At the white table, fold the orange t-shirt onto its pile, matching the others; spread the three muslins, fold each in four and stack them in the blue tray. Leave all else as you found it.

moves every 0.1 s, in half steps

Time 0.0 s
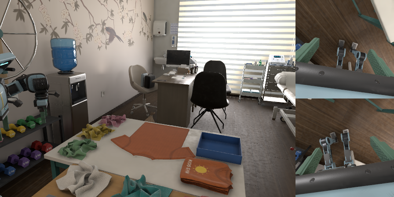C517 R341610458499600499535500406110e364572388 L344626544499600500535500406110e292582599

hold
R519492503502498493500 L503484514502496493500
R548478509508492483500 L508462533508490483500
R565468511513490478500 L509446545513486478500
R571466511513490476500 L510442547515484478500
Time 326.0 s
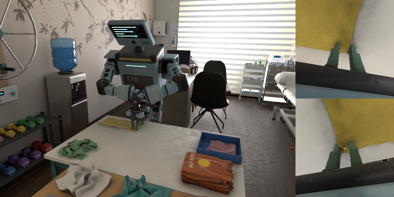C517 R485658606492600497406494535020e417594630 L479657580497600506594505466022e552574581

hold
R498506499500500500490 L491508504501502504490
R498506499500500500490 L491508504501502504490
R498506499500500500493 L496508501500500502493
R500506500500500500494 L498508500502500501493
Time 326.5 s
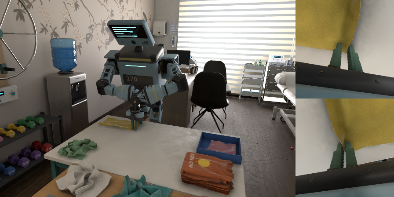C517 R485657606492600497406493535004e417594630 L478657580497600506594505466013e552574581

R500508500500500498495 L498508500502500501494
hold
L500508502
hold
hold
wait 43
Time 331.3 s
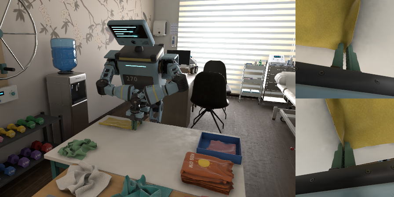C517 R485657606493600497406494534003e417594630 L478657580495600507594507466008e552574581

R498506500e501494498 L500506502
R498504500e501494496 L500504502
hold
hold
hold
hold
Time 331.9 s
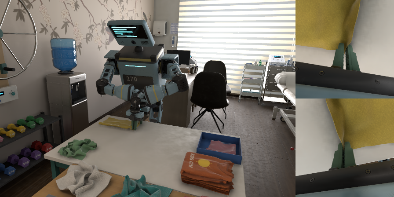C517 R485657606493600497406494535003e416593630 L478657580496600507594506466007e552574581

R496488501 L498490500
R493472504 L495474503500500498500
R491458504 L490460502500500498495
R491454506500500498500 L489454505500500498500
R491456504 L491456504500500498500
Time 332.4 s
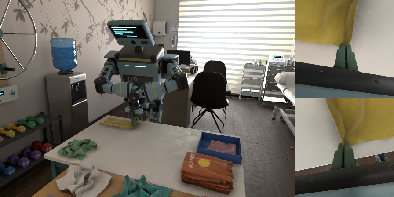C517 R483649606494600497406495535002e413590629 L476649581497600506594505466002e551570580

R493464504 L493466504500502498500e491476496
R496480501 L496482501
R498494500
L500500500
hold
R500500500 L498500500
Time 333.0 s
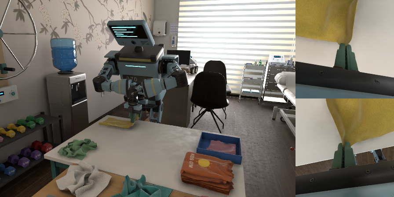C517 R482644607494600497406495535002e412588628 L475644581498600506594504465002e550567580

R496490501500500498500 L495492503
R493480504 L491482504500500498500
R489476505 L487474505
R487474505 L485472506
R487470505e483480498 L485470506
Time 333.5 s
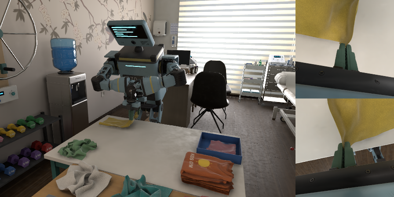C517 R480639608495600496406496535002e409586628 L472639582498600506594504465002e548565580

R484468504500500498500 L485468506500500498500
R484466504 L483466506
R483466506 L481466507
R483462506500500498500 L481462507500500498500
R481462507 L483460506
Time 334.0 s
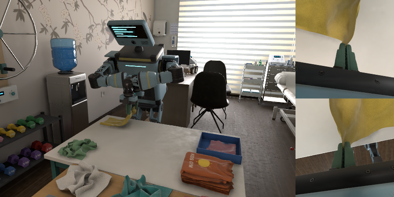C517 R476629609497600496406498535002e403582628 L468629584500600505594502465002e543560579

R481460507 L483460506500500498500
R481458507e477460498 L483458504e482472502
R479454507500500498500e473444499 L483456504500500498500
R479452505500498498500e471454501 L483452506
R477452506500496500500e476468504 L483452506500496498500
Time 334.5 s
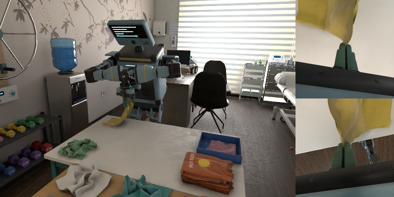C517 R470617611498600495406500535002e397571628 L463617585501600505594501465002e539553580

R475450508500492500500e474456504 L483450504500492500500
R475448506498490500500e473438507 L480446503498490500500
R473448507499488502500e473448509 L480446503498488500500
R473442507500488502500e476460510 L478442503498488500500
R473444507500488500500e474454513 L480446503500488500500
